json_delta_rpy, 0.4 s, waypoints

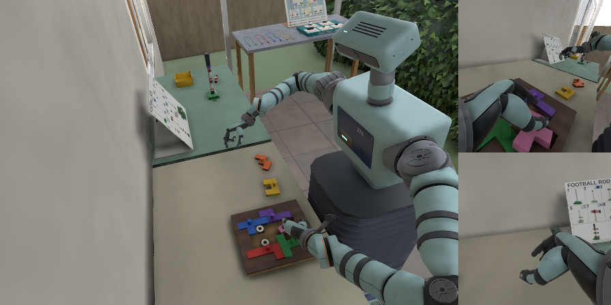R 449 -300 131, 33 69 -64, 90 -43 0, 20, tips 13 17 105, 13 62 105, 5 36 63. L 340 91 79, -40 -70 -60, -86 50 -1, 19, tips 13 -18 105, 13 -62 106, 6 -36 63. Base. Camera 607 590 848, -12 -76 -64, -97 23 -10

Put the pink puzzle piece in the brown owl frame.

{"right": {"position": {"x": -0.1, "y": 0.0, "z": 0.0}, "thumb": {"thumb_x": 0.1, "thumb_y": -0.4, "thumb_z": -0.4}, "index": {"index_x": 0.4, "index_y": 0.1, "index_z": 0.0}, "middle": {"middle_x": 0.0, "middle_y": 0.1, "middle_z": -0.2}}, "left": {"position": {"x": 11.6, "y": 26.0, "z": 12.9}, "rotation": {"roll": 6.8, "pitch": -3.2, "yaw": -0.9}, "grip": 0.24, "thumb": {"thumb_x": 0.1, "thumb_y": 0.3, "thumb_z": 0.0}, "index": {"index_x": 0.1, "index_y": 0.3, "index_z": 0.1}, "middle": {"middle_x": 0.0, "middle_y": 0.0, "middle_z": 0.1}}}
